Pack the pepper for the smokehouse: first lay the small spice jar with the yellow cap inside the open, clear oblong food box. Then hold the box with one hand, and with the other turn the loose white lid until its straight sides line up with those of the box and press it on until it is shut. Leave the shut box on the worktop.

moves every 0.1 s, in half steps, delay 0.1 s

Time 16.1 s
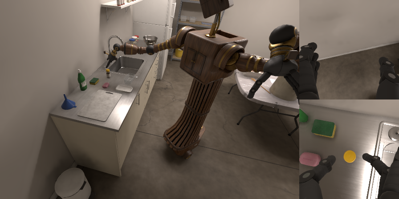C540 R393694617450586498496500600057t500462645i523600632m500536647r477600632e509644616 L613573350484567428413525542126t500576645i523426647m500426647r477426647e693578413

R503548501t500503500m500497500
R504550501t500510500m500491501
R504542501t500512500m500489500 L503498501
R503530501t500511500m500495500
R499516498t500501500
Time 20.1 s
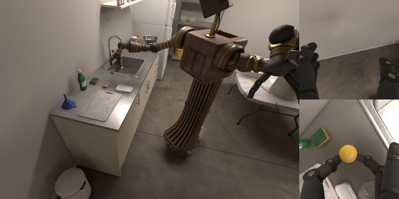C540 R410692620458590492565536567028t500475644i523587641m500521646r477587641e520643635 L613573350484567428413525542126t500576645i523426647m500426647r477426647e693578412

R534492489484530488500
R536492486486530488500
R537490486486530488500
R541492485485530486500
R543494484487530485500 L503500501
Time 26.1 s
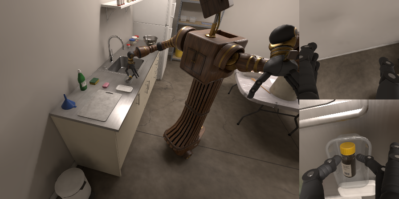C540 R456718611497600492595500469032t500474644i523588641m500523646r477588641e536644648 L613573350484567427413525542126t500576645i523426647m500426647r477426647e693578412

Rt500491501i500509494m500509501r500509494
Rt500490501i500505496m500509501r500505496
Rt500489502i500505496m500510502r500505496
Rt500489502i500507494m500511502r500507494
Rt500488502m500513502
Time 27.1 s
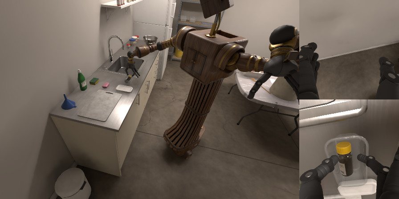C540 R456716611497600492595500469040t500468645i523600632m500526645r477600632e535643649 L613573350484567428413525542126t500576645i523426647m500426647r477426647e694576413

R499460498498500501500t500468497m500537498
R499460484490500503500t500460494i500503497m500543494r500503497
R496470468483498506500t500475498m500522498
R494484468481498506500t500482500m500513501
R494494475483500506500t500492502i500503498r500503498
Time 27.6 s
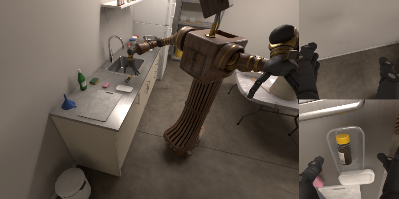C540 R455708607495599485595500470121t500431643i523600632m500570644r477600632e534635653 L613573350484567427413525542126t500576645i523426647m500426647r477426647e693577413

R497498484489500504500t500497502
Rt500500501m500499501
hold
Ri500501499r500501499
hold
Ri500498501r500498501
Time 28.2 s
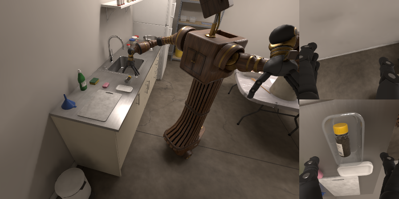C540 R454707603492597477595500470126t500424645i523602629m500574646r477602629e534633654 L613573350484567428413525542126t500576645i523426647m500426647r477426647e693578413

Ri500490507r500490507
Ri500481513r500481513
Ri500477514r500477514
Ri500481510r500481510
hold
Ri500495502r500495502 L503498501
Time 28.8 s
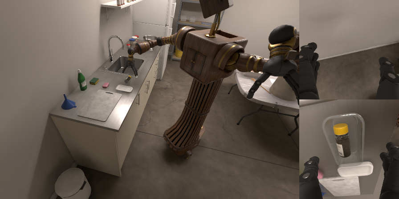C540 R454708604492597477595500470126t500424645i523579644m500574646r477579644e534633654 L612573350484567428413525542126t500576645i523426647m500426647r477426647e693578412

R499500498 L502500499
L502500499
hold
L499502498501500502500
L499504498503498503500
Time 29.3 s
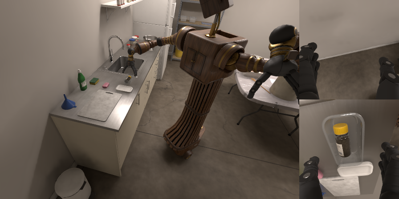C540 R454708603492597477595500470126t500424645i523574646m500574646r477574646e534633654 L613573350484567428413525542126t500576645i523426647m500426647r477426647e693579412

L497508497504496505500
L492512496505496509500
L490518495507494510500
R499500498 L491522490510492511500
L491524490511492515500
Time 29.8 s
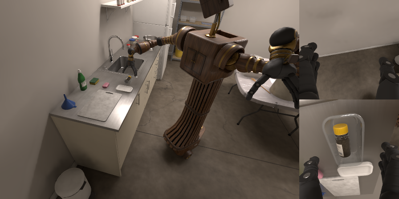C540 R455708604492597477595500470126t500424645i523574646m500574646r477574646e534633654 L611577349482570431409516539126t500576645i523426647m500426647r477426647e692581410

L488528489514490517500
R500498500 L486532488514488517500
L484536490516488518500
L483540493519486521500e460574467
L480544492521484520500e477540482
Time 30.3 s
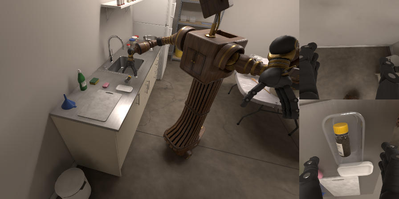C540 R454708603492597477595500470126t500424645i523574646m500574646r477574646e534633654 L608586346477576439405495530126t500576645i523426647m500426647r477426647e686594404

L469550489522484522500e467548481
L468554491524482522500e459560477
L465558495528480521500e465552484
L465560496530478520500e472540490
L462564500530478522500e472542492
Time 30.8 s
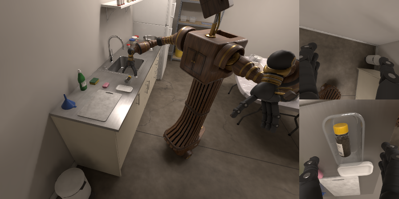C540 R454708604492597477595500470126t500424645i523574646m500574646r477574646e534633654 L599601344470583454405470508126t500576645i523426647m500426647r477426647e677606400

L461568504532476521500e468548493
L460570507536476520500
L453574511538476519500
L446576515539474517500
L444576522540472514500
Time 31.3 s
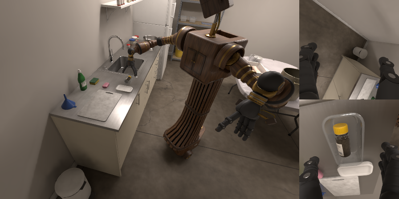C540 R454708604492597477595500470126t500424645i523574646m500574646r477574646e534633654 L588619346462588472413456478126t500576645i523426647m500426647r477426647e669617399

L440578528542472512500
L440580534543474509500
L437578539545472509500
L434578542551466507500
L432576545554462506500
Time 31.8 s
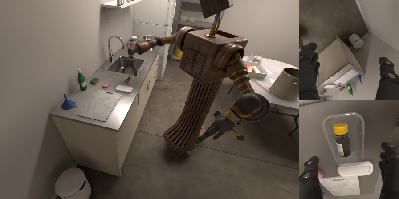C540 R454708604492597477595500470126t500424645i523574646m500574646r477574646e534633654 L571641354456590499429465439126t500576645i523426647m500426647r477426647e653634401

L432576549555460501500
R503498501 L432574557556460497500
L432570564557462494500
L431570566558462492500
L432570568559464487500
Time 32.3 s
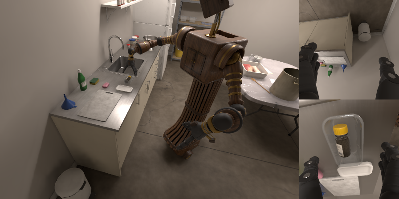C540 R455707604492597477595500470126t500424645i523574646m500574646r477574646e534633654 L549664372451581532463513408126t500576645i523426647m500426647r477426647e633651410

L432566570558464484500
R500500500 L435562573557466480500
L440560580555468476500
L441556584555470474500
L440552589552472473500
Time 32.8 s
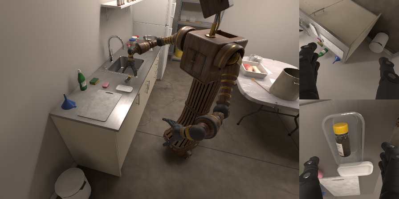C540 R454708603492597477595500470126t500424645i523574646m500574646r477574646e534633654 L532681391450568554496561421126t500576645i523426647m500426647r477426647e621659418

L443548590551474469500
L446544593550476467500
L448540594548480468500
L453536597548482466500
L458532598545484464500
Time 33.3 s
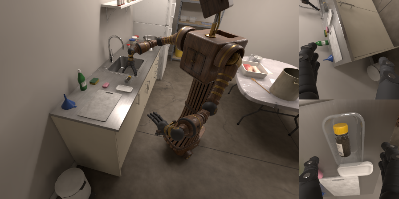C540 R454708604492597477595500470126t500424645i523574646m500574646r477574646e534633654 L516694417453550572534586462126t500576645i523426647m500426647r477426647e608665432

L460528597543488465500
L463524594540490466500
L467520593537492465500
L473534593534492462500
L483562590528490457500
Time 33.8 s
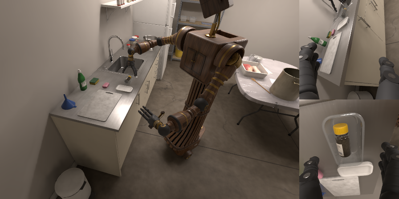C540 R454708604492597477595500470126t500424645i523574646m500574646r477574646e534633654 L506701444458534584565576502126t500576645i523426647m500426647r477426647e598669445

L493582588524490457500
L499582589520490458500
R503498501 L505572587516492459500
L510564583516496463500
L509558581514496466500
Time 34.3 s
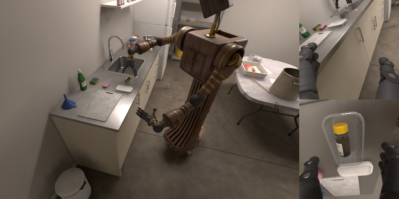C540 R454708603492597477595500470126t500424645i523574646m500574646r477574646e534633654 L504721469463530588588541523126t500576645i523426647m500426647r477426647e594671457

L509550575511496469500
L511542568508498472500
L511534560507500477500
L514528550507500481500
L512522542505498484500
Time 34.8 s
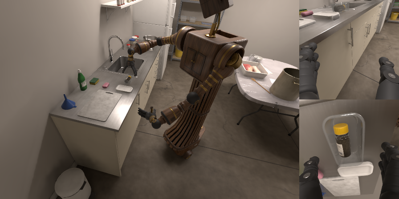C540 R454708604492597477595500470126t500424645i523574646m500574646r477574646e534632654 L506734489470529591595512528126t500576645i523426647m500426647r477426647e591671465

L510518532504498486500
L507512523503500491500
L504506513
L502502506499500498500
hold
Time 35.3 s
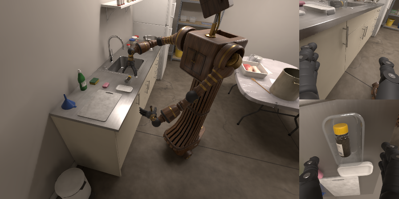C540 R454708604492597477595500470126t500424645i523574646m500574646r477574646e534633654 L509739497472529592596501529126t500576645i523426647m500426647r477426647e590672469

hold
hold
hold
R500504506t500506500i500493500m500493500r500493500
R500512515500498500500t500511501i500490501m500490501r500490501
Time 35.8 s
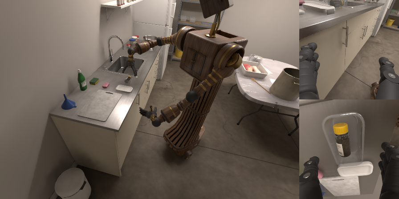C540 R454708603492597477595500470126t500424645i523574646m500574646r477574646e534633654 L509739497472529591596500529126t500576645i523426647m500426647r477426647e591672469

R504520526500496500500t500505502i500497501m500498501r500497501 L503498501
R505528528500494500500t500500499i500498500m500498500r500498500
R502532518t500501499i500496500m500496500r500496500
R498534507500498500500t500506499i500492500m500493500r500492500 L499500496
R498530501t500510499i500489499m500490499r500489499
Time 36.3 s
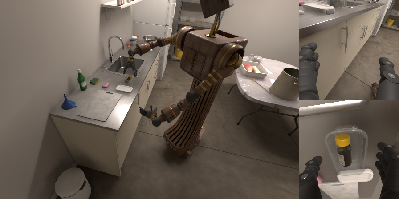C540 R455714609493597477596500473117t500431646i523565647m500565647r477565647e536635654 L509739498472530591596500529126t500576645i523426647m500426647r477426647e591672469

R502526499t500510499i500490499m500490499r500490499
R503516501t500508500i500489500m500490500r500489500
R503508501t500507500i500488500m500488500r500488500
R503502501t500507500i500488500m500488500r500488500
Rt500508500i500489500m500489500r500502500
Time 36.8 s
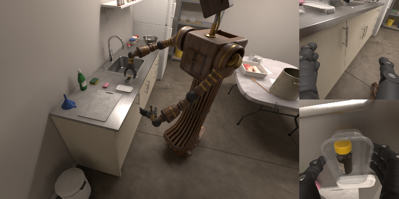C540 R455720609493597477596500473090t500443645i523549647m500550647r477549647e537642651 L509739497472529591596500529126t500576645i523426647m500426647r477426647e591672469

Rt500502500i500501500m500501500r500498500
Rt500508501i500499500m500499500r500494500
Rt500515501i500495500m500496500r500489500
Rm500494500r500490500
Rt500519499i500488499m500488499r500484499
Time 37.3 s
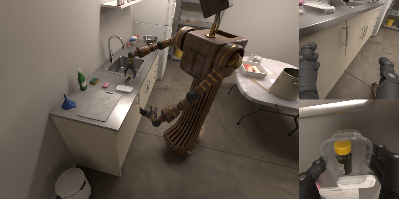C540 R455720610493597477596500473082t500446645i523544647m500545647r477548647e537641651 L509739497472529591596500529126t500576645i523426647m500426647r477426647e591672469

hold
hold
Rm500490499
hold
hold
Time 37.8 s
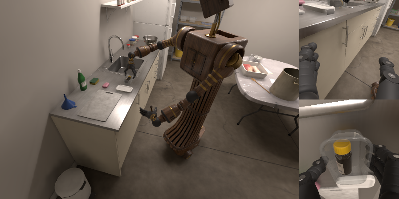C540 R455720609493597477596500473080t500446645i523542646m500544646r477547647e537642651 L509739497472529591596500529126t500576645i523426647m500426647r477426647e591672469

hold
hold
hold
hold
hold
R501496502
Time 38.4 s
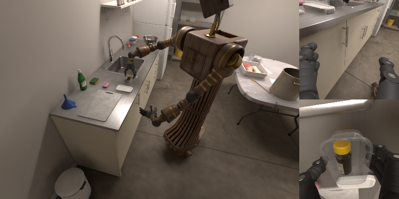C540 R455720609493597477596500473080t500446644i523542646m500543646r477547647e537642651 L509739497472529591596500529126t500576645i523426647m500426647r477426647e591672469

hold
R503498503
R503498501 L503498501
R499496498 L501498497t500496500i500504500m500504500r500504500
R499490496 Lt500488500i500512500m500512500r500512500
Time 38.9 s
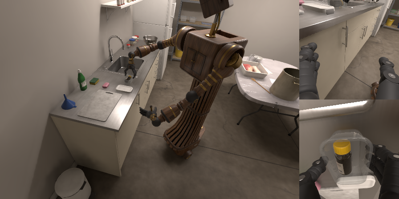C540 R455720610493597477596500473080t500445644i523542646m500543646r477547647e537641651 L509739498472529591596500529126t500576645i523426647m500426647r477426647e591672469

R500480494 Lt500488500i500512500m500512500r500512500
R506466486498498501500 Lt500490500i500509500m500509500r500509500
R517452474496494501500 Lt500496501i500501500m500501500r500501500
R531452452494490500500 Lt500503500i500502500m500502500r500502500
R539456433493486498500 Lt500501499
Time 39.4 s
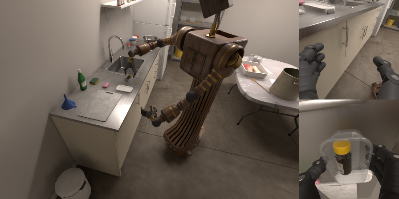C540 R457712605494597475597500476080t500445644i523542646m500543646r477546647e536631655 L509739497472529591596500529106t500563646i523439647m500439647r477439647e591672469

R544458423491486499500 L500500500t500498499
R546460420490486501500 Lt500495500i500502500m500502500r500502500
R550460419490484501500 Lt500485502i500508501m500508501r500508501
R550458419489484499500 Lt500497500i500501500m500501500r500501500
R548460421491484499500 L501498502t500502499i500498499m500498499r500498499
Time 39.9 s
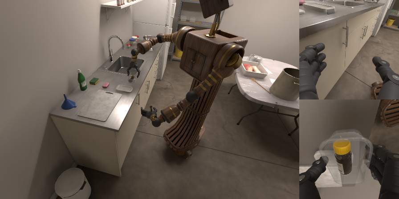C540 R470701583498594467600499491080t500445644i523542646m500543646r477546647e534626657 L509739497472529591596500529094t500556646i523444647m500444647r477444647e591672469

R546462420491484499500 Li500496499m500496499r500496499
R543462419489484499500
R545462418489484499500
R546468422491484499500
R542482428492486501500
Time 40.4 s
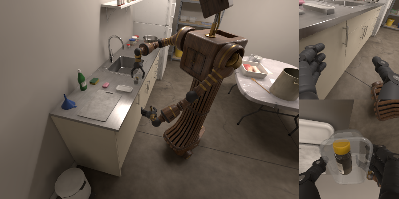C540 R482692563504592460600498504080t500445644i523542646m500543646r477546647e535640651 L509739497472529591596500529102t500561645i523441646m500441646r477441646e591672469

R535514434492488501500
R530546442494488500500
R526570452494490500500
R526582456494492500500
R526586458496492499500
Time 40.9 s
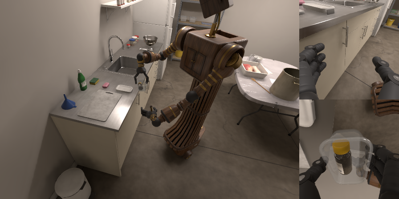C540 R492702544509589455599498517080t500445644i523542646m500543646r477546647e547672627 L509739497472530591596500529102t500561645i523441646m500441646r477441646e591673469

R526586458496492501500
R524586459494492502500
R524586459494494502500
R525582460496494501500
R522574464496492499500
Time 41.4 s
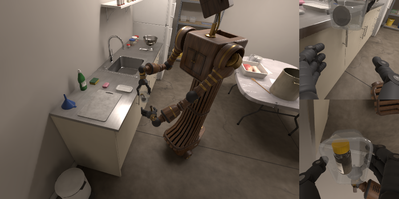C540 R498724533512587452597499524080t500445644i523542646m500543646r477546647e560683611 L509739497472529591596500529102t500561645i523441646m500441646r477441646e591673469

R519552475
R512530486498498501500
R506514494 L500498500
R501502496 L499500498
L499500498
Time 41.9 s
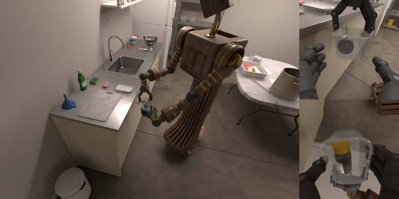C540 R502737527515586450596500528080t500445644i523542646m500543646r477546647e566687602 L509739498472529591596500529102t500561645i523441646m500441646r477441646e591673469

Rt500520500m500491500r500487499
R500498500
R501498502
R502496499t500529498i500486498m500487499r500482498
R503496491498498501500t500533497i500484498m500485499r500480498
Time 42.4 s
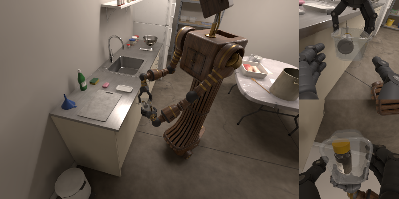C540 R502737527515586451596500528080t500445644i523542646m500543646r477546647e566687602 L509739497472529591596500529102t500561645i523441646m500441646r477441646e591672469

R505492477i500483498m500484499 Lt500490500i500509500m500509500r500509500
R509488462498498501500 Lt500486500i500513500m500513500r500513500
R512484454 Li500513500m500513500r500513500
R516484451 Li500512500m500512500r500512500
R515484455 Li500512500m500512500r500512500
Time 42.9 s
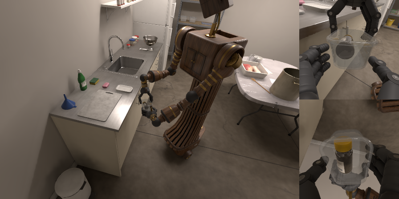C540 R504735519515585450596500529079t500446644i523542646m500543647r477546646e567688594 L509739497472529591596500529080t500550645i523452646m500452646r477452646e591673469

R512486465 Lt500499500i500512500m500512500r500512500
R506488473 Lt500507500i500499500m500499500r500512500
R505490482 Lm500498500r500512500
R501494491498500501500 Lr500512500
Lr500512500
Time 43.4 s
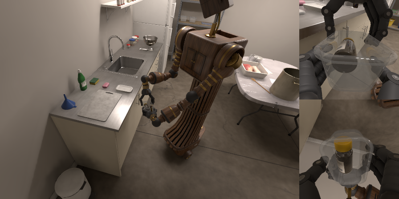C540 R507732510515585450596500529079t500446644i523542646m500543647r477546646e570689584 L509739497472529591596500529078t500554645i523456646m500458647r477472647e591673469

R500498500 Lr500511500
L501498502t500484500i500506500m500506500r500502499
R503498501 Lt500473498i500512499m500512499r500504497
Lt500466495i500516499m500516498r500507496
Li500516498m500516498
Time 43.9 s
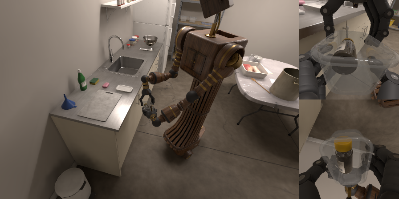C540 R507732510515585450596501529079t500446644i523542646m500543647r477546646e570689585 L509739497472529591596500529070t500547645i523457646m500459647r477482645e591672469

Lt500470494i500520497m500520497r500507498
R503498501 L501498502
Lt500471495
Lm500521497r500501500
R502498499 L501498497
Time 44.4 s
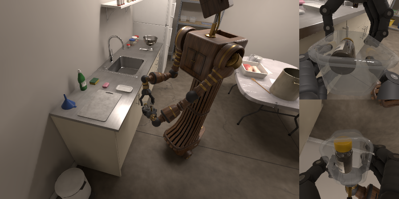C540 R506732510514585449596501529079t500446644i523542646m500543647r477546646e570689585 L509739498472529591596500529068t500545645i523457646m500459646r477491642e591672469

hold
L500500500
hold
hold
R502498499500498500500t500525499i500487499m500488499r500485499
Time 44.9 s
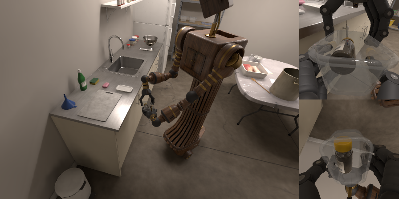C540 R506732510514585450596501529079t500446644i523542646m500543647r477546647e571689585 L509739497472529591596500529068t500545645i523457646m500459646r477491642e591672469

Rt500508501i500496500m500496500r500495500
Rt500499500i500501500m500501500r500501500
Rt500498500i500502500m500502500r500502500
R503498503t500498500i500503500m500503500r500503500
Rt500497500i500504500m500504500r500504500
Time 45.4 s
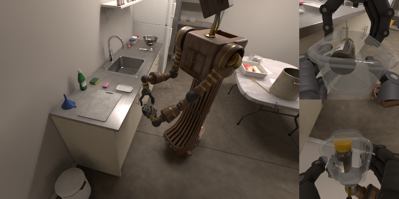C540 R507732510515585450596501529084t500443644i523544646m500545647r477548647e571689585 L509739498472529591596500529068t500545645i523457646m500459646r477491642e591672469

R499500498t500496500i500510500m500510500r500507500
Rt500498500m500508500r500505500
Rt500501501
Rt500503501 L503498501
hold
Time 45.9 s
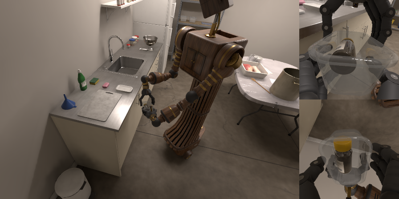C540 R506732509515585450595501530096t500440644i523553647m500554647r477554647e570689584 L509739497472529591596500529068t500545645i523457646m500459646r477491642e590672469

Rt500502500
R501498502t500498500i500504500m500504500r500504500 L501498502
R499492503t500492500i500512500m500512500r500512500
R500482506t500486500i500514500m500512500r500512500
R499468509t500489500m500510500r500510500
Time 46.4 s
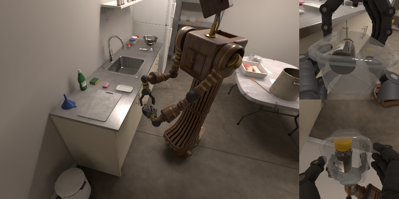C540 R506732510515585450596501530101t500440645i523559647m500559647r477559647e570689585 L509739497472530591596500529068t500545645i523457646m500459646r477491642e591672469

R498458513t500493500
R496460514
R499468511t500499500
R499480504
R499494503
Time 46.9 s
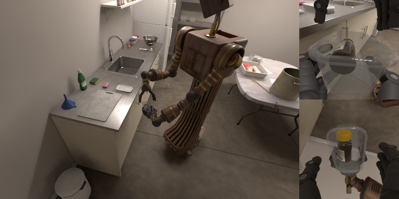C540 R506722513515585450596501530122t500429645i523569646m500569647r477569647e568689588 L509739497472530591596500529068t500545645i523457646m500459646r477491642e591672469

hold
hold
hold
hold
hold
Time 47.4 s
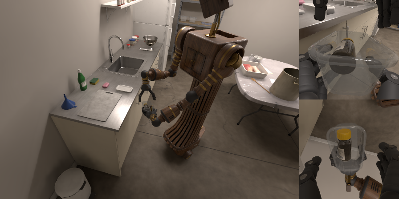C540 R506722513515585450596501529123t500429645i523569646m500569647r477569647e567689588 L509739497472530591596500529068t500545645i523457646m500459646r477491642e590672469

R503500497
hold
hold
R500498500
R501498504
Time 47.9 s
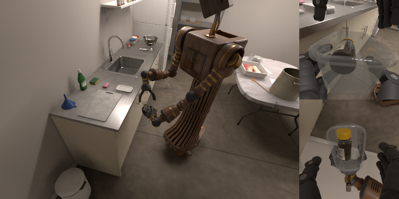C540 R506722512515585450596501529123t500429645i523569646m500569647r477569647e568689588 L509739497472529592596500529068t500545645i523457646m500459646r477491642e591672469

R496498506500498500500
R486498509501492502500
R466496519504484505500
R446492536506474506500
R436490550508468506500
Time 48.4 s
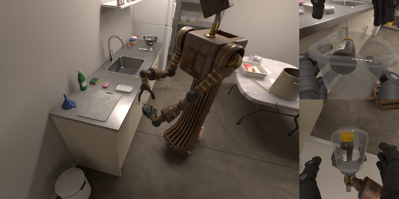C540 R502721515516586452593502536123t500429645i523569646m500569647r477569647e563688589 L509739497472530591596500529068t500545645i523457646m500459646r477491642e591672469

R432488556507466508500
R428488557507466508500
R428488557509466508500
R429488554509464508500
R429488554509464508500
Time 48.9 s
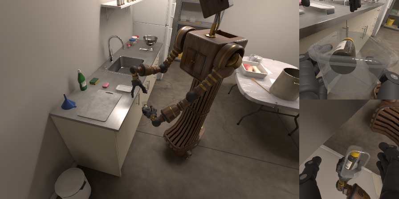C540 R483719530524590465577504564123t500429645i523569646m500569647r477569647e542681594 L509739497472530591596500529068t500545645i523457646m500459646r477491642e591672469

R429488554507466510500
R430486556507466510500
R432486556509464510500
R430488556509464510500
R431490554507466508500
